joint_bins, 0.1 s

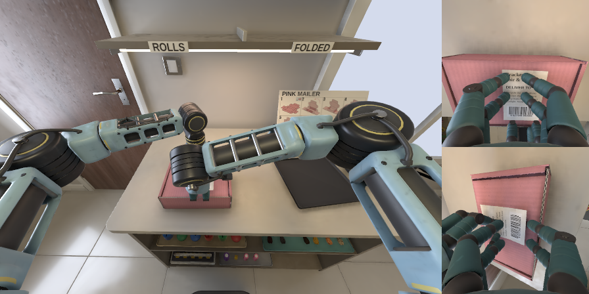R joints 105 6 -100 107 -105 82 102, 421 64 112, 44 1 -90, -90 -2 -44, 36, tips 19 -26 131, 19 26 131, -19 26 131, -19 -26 131. L joints 94 27 -93 89 92 -88 153, 500 79 95, 3 0 -100, 2 -100 0, 17, tips 19 17 131, 19 -17 131, -19 -17 131, -19 17 131. Torso joints 615. Base. Head 0 41. Camera 135 1 523, 75 0 -66, 0 -100 0

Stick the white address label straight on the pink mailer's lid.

133 142 129 148 127 131 133 83 128 128 128 128 128 128 128 128 128 128 128 128 129 125 129 128 129 127 131 51 128 128 128 128 128 128 128 128 128 128 128 128 128 128 128 128 128 128
